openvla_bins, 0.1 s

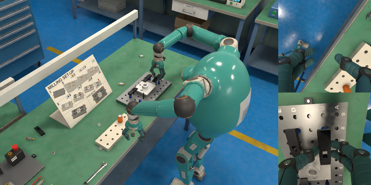R 126 -109 1946, 0 76 64, 82 37 -44, 20, tips 0 -18 145, 12 18 146, -12 18 146. L -28 252 1513, -1 75 66, -99 -7 7, 41, tips 0 30 145, 12 -29 147, -12 -29 146. Base. Camera 1311, 1 -75 -66

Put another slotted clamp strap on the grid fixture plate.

128 129 129 128 128 128 9 128 128 128 128 128 128 128 128 128 128 128 128 128 128 128 83 128 128 128 128 128 128 128 128 128 128 128 128
